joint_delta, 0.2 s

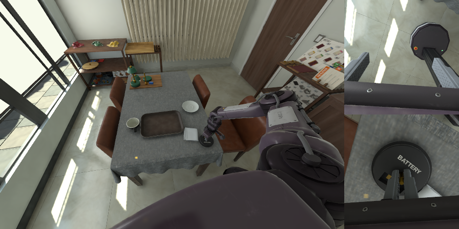R joints 69 62 -120 74 -41 2 -88, 401 -462 33, 0 0 -100, -25 97 0, 7. L joints 24 145 -7 119 -84 55 106, 292 414 578, 0 0 -100, 0 -100 0, 110. Torso joints 850. Base. Head -26 49. Camera 125 -35 807, 59 -29 -75, -43 -90 0

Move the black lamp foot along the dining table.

R535536507549465483497493 L504500497501499500498500
